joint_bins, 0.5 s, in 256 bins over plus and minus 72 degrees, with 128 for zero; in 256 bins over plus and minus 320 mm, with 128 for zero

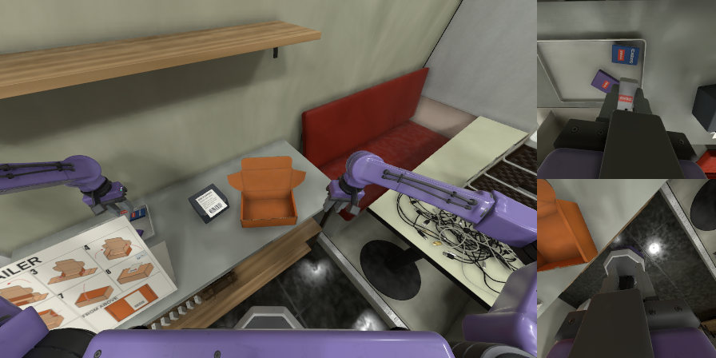R joints 91 63 82 114 -61 -91 78, 463 -221 139, 2 14 -99, 1 -99 -14, 32. L joints 145 48 -9 90 -29 -57 29, 463 528 111, 0 1 -100, 38 -93 -1, 29. Torso joints 830. Base. Camera 129 1 682, 65 0 -76, 0 -100 0

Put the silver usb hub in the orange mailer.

128 128 128 128 128 128 128 87 121 104 147 141 129 136 145 1 128 128 128 128
